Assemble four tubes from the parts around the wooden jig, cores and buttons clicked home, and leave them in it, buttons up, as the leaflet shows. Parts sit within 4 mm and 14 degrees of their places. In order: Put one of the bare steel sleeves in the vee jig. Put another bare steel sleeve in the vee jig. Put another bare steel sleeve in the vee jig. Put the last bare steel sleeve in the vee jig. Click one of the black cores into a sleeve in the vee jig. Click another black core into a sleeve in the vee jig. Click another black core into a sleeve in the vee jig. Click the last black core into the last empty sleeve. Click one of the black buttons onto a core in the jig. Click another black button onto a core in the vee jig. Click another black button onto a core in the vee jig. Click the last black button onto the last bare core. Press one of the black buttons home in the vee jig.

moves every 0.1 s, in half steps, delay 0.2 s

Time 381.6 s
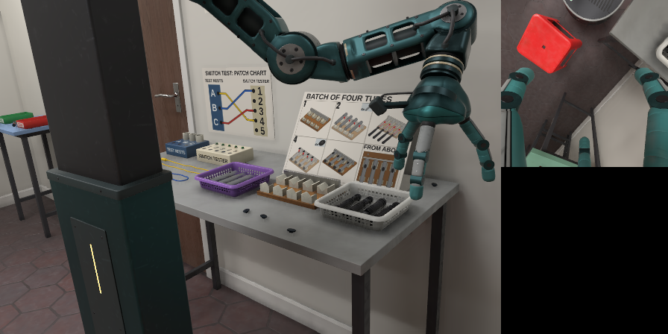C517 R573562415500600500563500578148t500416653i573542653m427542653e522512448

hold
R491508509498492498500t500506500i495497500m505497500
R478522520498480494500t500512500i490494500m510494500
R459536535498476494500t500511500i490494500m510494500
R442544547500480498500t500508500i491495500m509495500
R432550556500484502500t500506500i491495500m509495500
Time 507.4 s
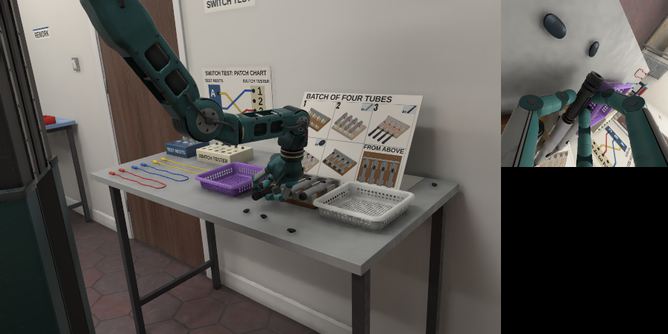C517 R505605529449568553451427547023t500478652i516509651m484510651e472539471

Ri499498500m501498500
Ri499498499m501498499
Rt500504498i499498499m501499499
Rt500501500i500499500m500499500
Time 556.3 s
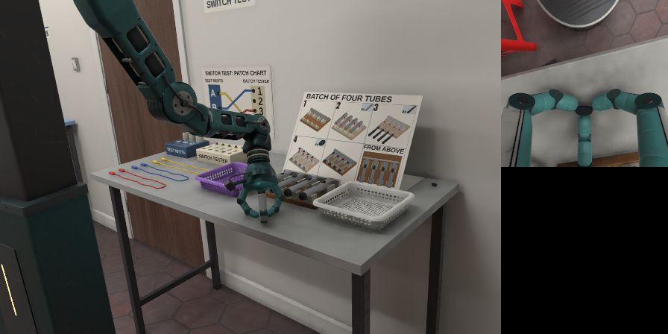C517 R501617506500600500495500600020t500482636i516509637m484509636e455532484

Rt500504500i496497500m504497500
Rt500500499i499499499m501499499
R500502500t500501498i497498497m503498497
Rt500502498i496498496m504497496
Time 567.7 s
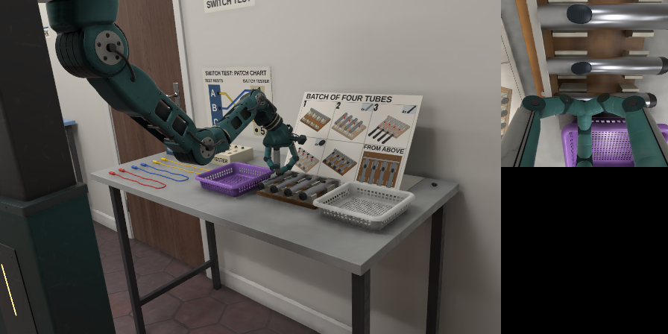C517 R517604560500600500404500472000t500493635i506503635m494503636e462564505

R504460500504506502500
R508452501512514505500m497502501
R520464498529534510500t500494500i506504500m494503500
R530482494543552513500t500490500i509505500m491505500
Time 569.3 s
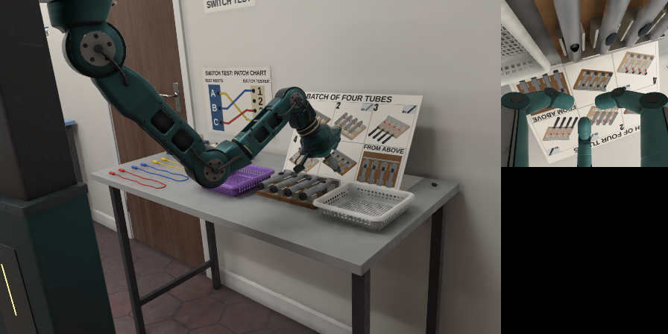C517 R554585534544557569475434571032t500476636i521512636m479512637e471570482

R563492407533566511500
R559490411531562508500
R553492413529556506500
R547492416528552504500
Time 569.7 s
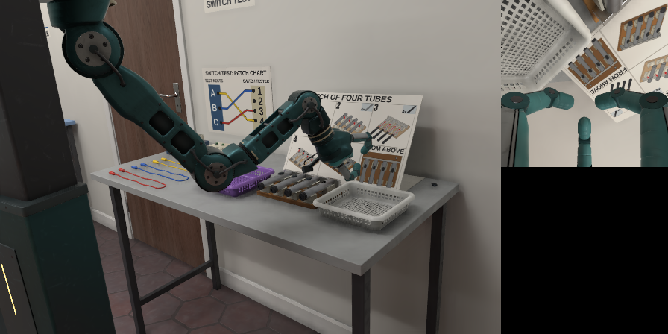C517 R571583511574546550518416551032t500476636i521512636m479512637e475570474

R542492420526548502500
R538492427522546500500
R533494433520540500500
R527494440518536501500
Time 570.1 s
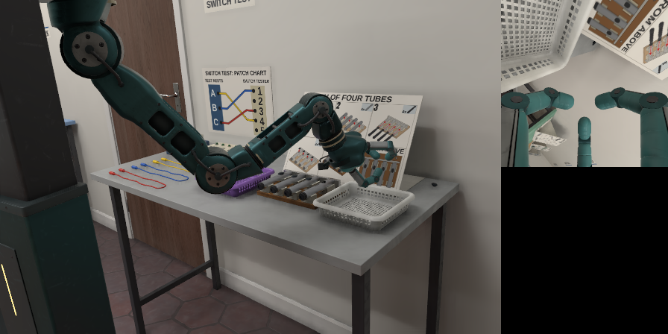C517 R580581493587540528534409524032t500476636i521512636m479512637e477569469

R525494442518534501500
R523494442518532499500
R522496444518532497500
R522496444518532495500
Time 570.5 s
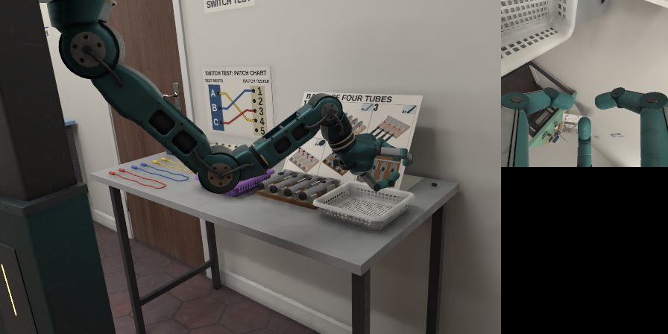C517 R586580480592537511537407502032t500476636i521512636m479512637e479568466

R521496440518532497500
R521496436518534499500
R519498434520536500500
R517500432524536498500
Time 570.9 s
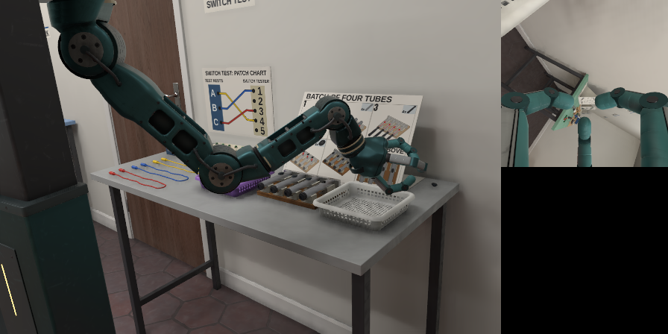C517 R591579467594534492533407481032t500476636i521512636m479512637e481566463

R515500433526538496500
R514502429526542494500
R513506419530548496500
R510512407536554495500
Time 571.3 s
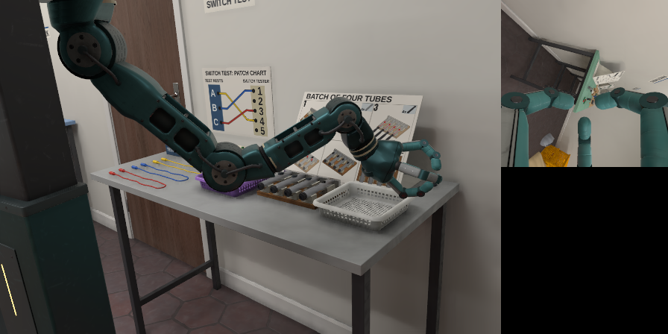C517 R594579451589535472521413456032t500476636i521512636m479512637e484564459

R504520397544564496500
R497532392550570500500
R490536398550572504500
R483540411549568506500
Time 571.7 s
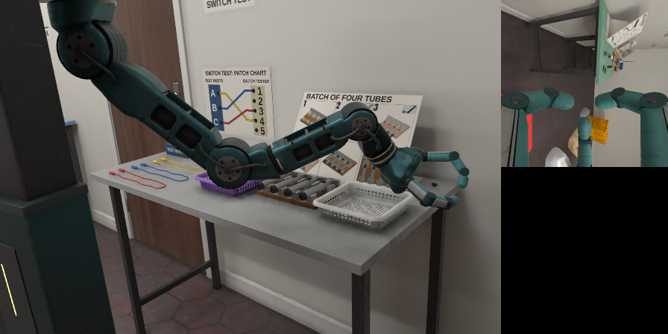C517 R595584429571547447492431428032t500476636i521512636m479512637e488560452

R481536433539552505500
R484526455528534504500
R492514479514518503500
R497502492
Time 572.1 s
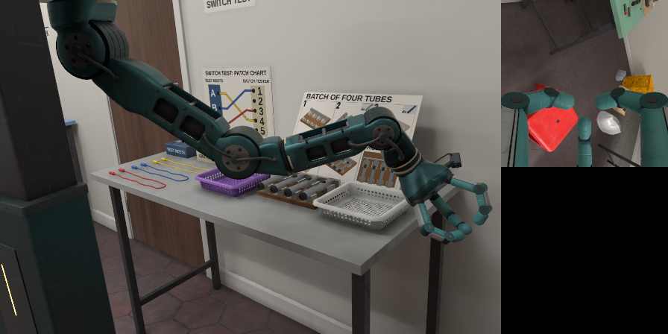C517 R591592414546566441463453420032t500476636i521512636m479512637e493553446

R498500502500500500500
hold
hold
R500500500
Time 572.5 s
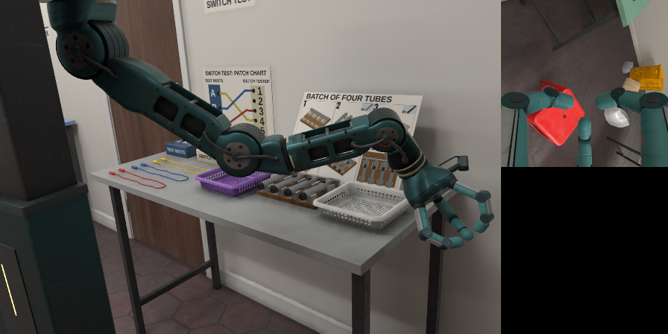C517 R590592413545567441461455420032t500476636i521512636m479512637e493553445

hold
R502500500
hold
hold
R500498500
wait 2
B502500501
B509500501
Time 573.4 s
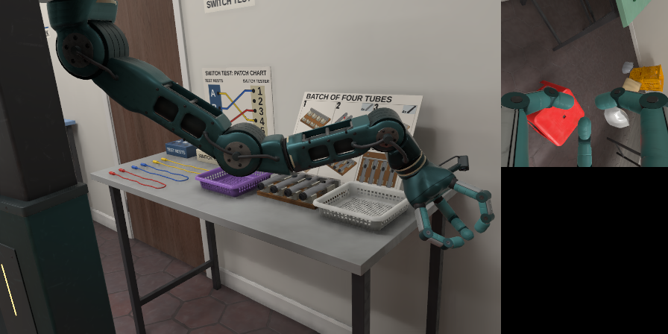C517 R591592413545567441461454420032t500476636i521512636m479512637e494552445

B519500500
B530500500
B540500500
B548500500
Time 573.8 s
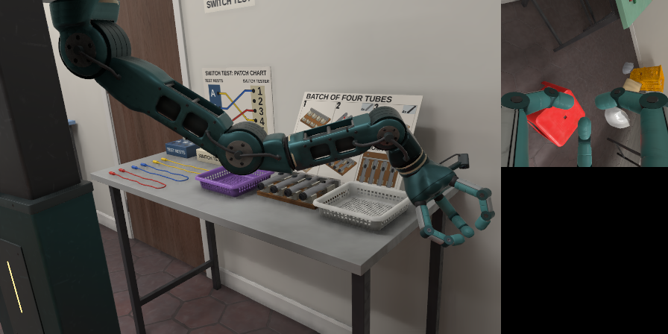C517 R593592417545567441461455420032t500476636i521512636m479512637e498552451

B554500500
B560500501
B565500501
B568500501
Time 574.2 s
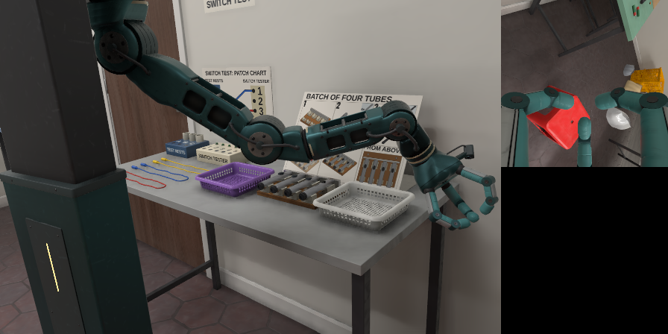C517 R603592432545567441462455420032t500476636i521512636m479512637e506552465

B570500500
B569500500
B567500501
B563500501
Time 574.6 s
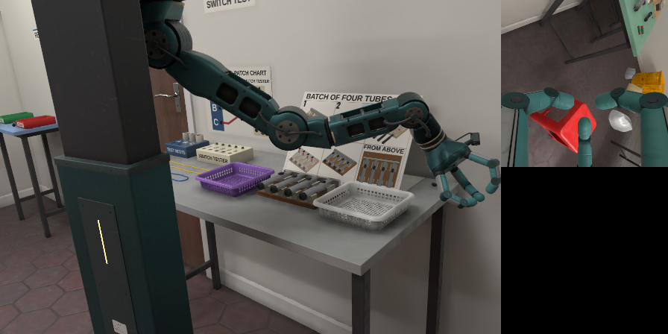C517 R619592457545567441462454420032t500476636i521512636m479512637e522552489

B558500501
B552500500
B544500500
B535500500
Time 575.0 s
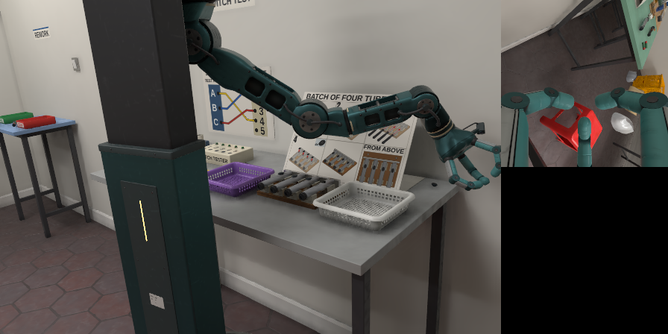C517 R636592482545567441462454420032t500476636i521512636m479512637e540552516

B525500500
B515500500
hold
hold
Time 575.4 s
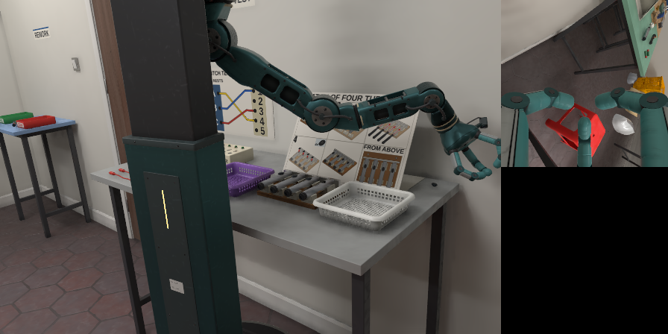C517 R643592493545567441462454420032t500476636i521512636m479512637e546552525

hold
hold
hold
R497504518508512505500
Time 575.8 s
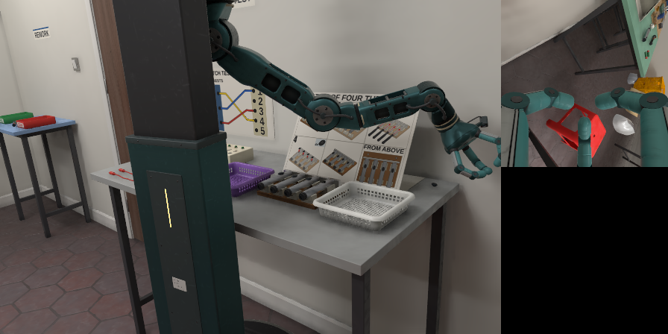C517 R644592494545567441462455420032t500476636i521512636m479512637e547552526

R493508533517526511500
R488512553527542514500
R481518568539554517500
R479520582550560518500
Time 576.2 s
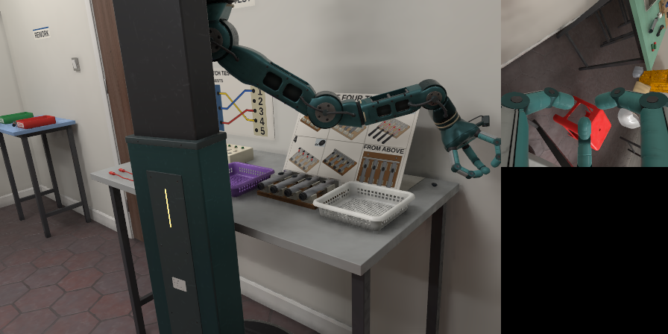C517 R642594498534574442454459421032t500476636i521512636m479512637e551547529

R477524588555564516500
R473526588559564511500
R473526586559560507500
R474524578554552502500
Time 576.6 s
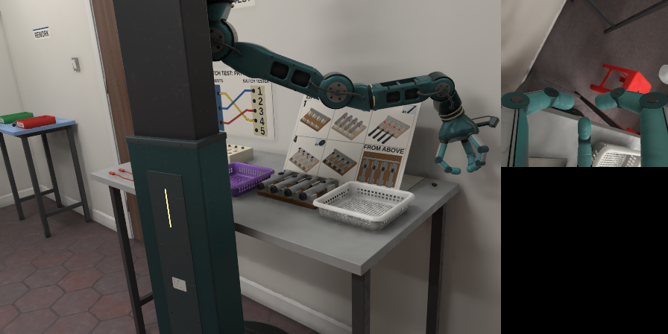C517 R637599517502594465425478438032t500476636i521512636m479512637e557537532

R477522568548544498500
R480518552538532497500
R487510535526522498500
R493504517512512499500
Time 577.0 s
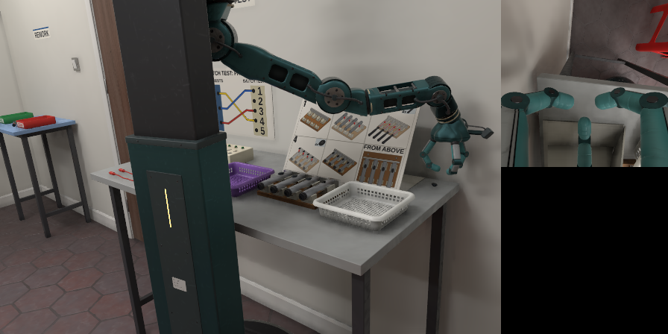C517 R632604532495600499408495461032t500476636i521512636m479512637e553544532

R498502504
hold
hold
R497518508500496498500
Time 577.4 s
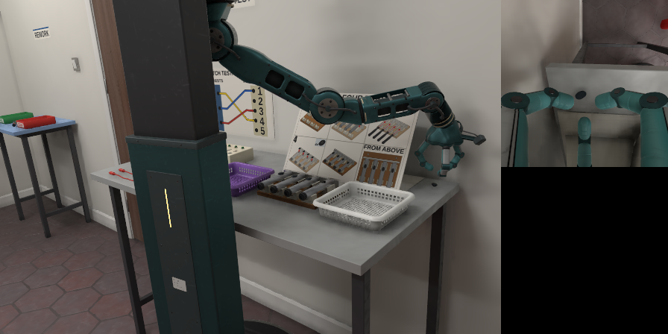C517 R631605537497599511404500471032t500476636i521512636m479512637e550549532

R495536514498494496500
R493546519496492498500
R493542517496492498500
R495536510
